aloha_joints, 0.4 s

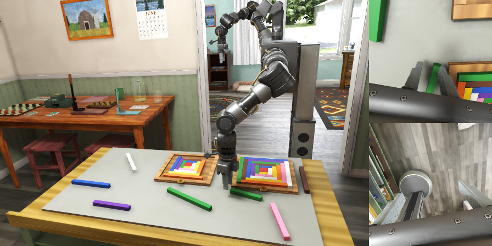R joints -24 139 38 123 -65 38 157, 412 -349 438, 0 0 -100, 0 -100 0, 110. L joints 56 93 -95 90 -51 2 -109, 253 690 65, 0 0 -100, -27 -96 0, 33. Torso joints 780. Base. Camera 123 1639 711, 28 -89 -35, -96 -27 -8
[0.972, 1.629, -1.652, 1.563, -0.892, 0.033, -1.894, 0.30, -0.413, 2.426, 0.660, 2.140, -1.143, 0.655, 2.748, 1.00, 0.780, 0.000, 0.000, 0.000]

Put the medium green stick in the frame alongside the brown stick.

[0.974, 1.617, -1.648, 1.552, -0.902, 0.033, -1.894, 0.30, -0.428, 2.433, 0.657, 2.122, -1.140, 0.655, 2.738, 1.00, 0.780, -0.068, 0.000, 0.002]
